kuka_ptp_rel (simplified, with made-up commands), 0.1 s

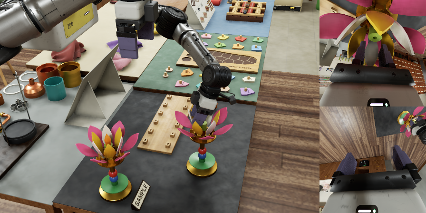R joints 111 64 -86 101 104 -110 40, 469 -388 650, 0 0 -100, 0 100 0, 94. L joints 66 -4 -86 46 88 -85 -111, 537 -73 238, -34 -12 -93, 34 -94 -1, 36. Torso joints 555. Base. Camera 761 -1086 975, -28 78 -55, 95 31 -5

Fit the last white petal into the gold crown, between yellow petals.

L: PTP_REL {A1 -0.13, A2 -0.12, A3 -0.02, A4 -0.31, A5 -0.08, A6 0.11, A7 -0.19}
L: GRIP(29.3)
